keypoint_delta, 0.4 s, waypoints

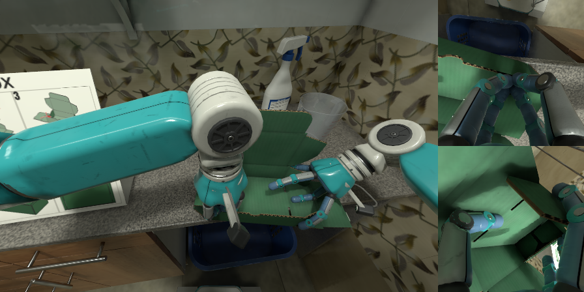R 168 357 190, -70 71 -10, -71 -70 -4, 80, tips 0 -21 120, 65 0 123, 0 73 123, -72 0 121. L 3 311 148, 0 100 2, -53 1 -85, 7, tips 0 10 122, 5 0 124, 0 -11 123, -6 0 123. Base. Head 0 45. Camera 382, 0 71 71, 100 0 0

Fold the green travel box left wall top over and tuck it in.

R501506499513514497485486499t500479504i495500502m500500500r511500503 L499479492504500503500500495t500499501i499500500m500502500r495500501 B500500500
